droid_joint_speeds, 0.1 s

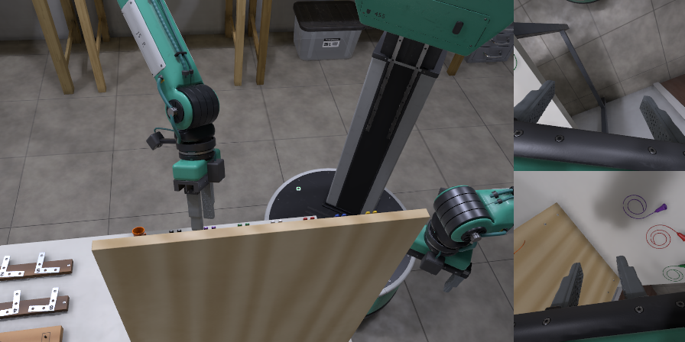R joints 91 51 -123 107 55 -30 -21, 606 -220 214, 43 33 -84, -88 -7 -48, 44. L joints 26 36 -51 110 43 -97 53, 464 187 126, 0 0 -100, 0 100 0, 110. Torso joints 795. Base. Camera 1002 31 923, -59 -23 -77, -44 90 7

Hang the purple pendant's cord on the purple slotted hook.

[-0.35, -0.29, 0.07, -0.25, 0.36, -0.49, 1.15, 0.60, 0.02, 0.00, 0.02, 0.04, 0.03, -0.05, 0.02, 0.00, -0.025, 0.000, 0.000, 0.00]
